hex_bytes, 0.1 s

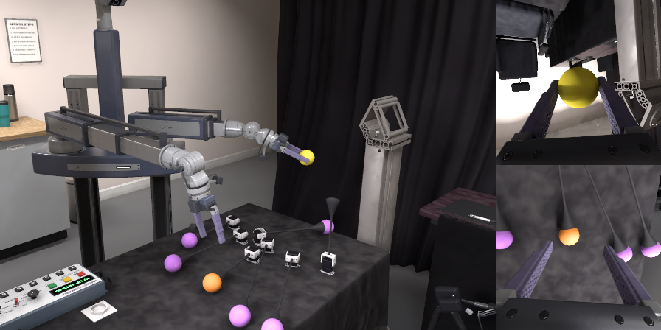R -101 600 1226, 23 97 3, 68 -14 -72, 80. L 233 465 1636, 89 40 -19, 21 0 98, 58. Camera 793, 0 29 96, 100 -1 0

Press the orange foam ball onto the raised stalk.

7F47EB869800800800000859801827800800800666
